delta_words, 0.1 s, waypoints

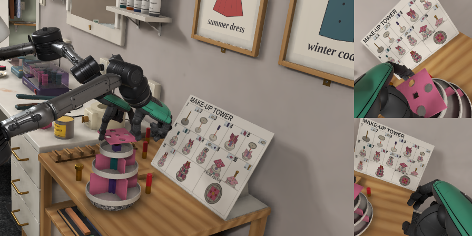R -30 401 1023, -14 96 26, 88 0 48, 31, tips 15 23 124, 23 69 125, 7 70 125, -10 40 66, -22 39 59. L -124 473 1190, 0 100 0, -83 0 -56, 87, tips 15 3 125, 23 -100 126, 6 -98 126, -10 -42 57, -22 -41 52. Base. Camera 1432, 4 32 95, 99 -11 0

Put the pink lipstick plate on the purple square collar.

R away 1t500500500i501500500m500501500r500500500l501501499 L left 1 down 1 tipaway 0 close 15t500492501i500500500m500506500r501500501l501501501 B500500500
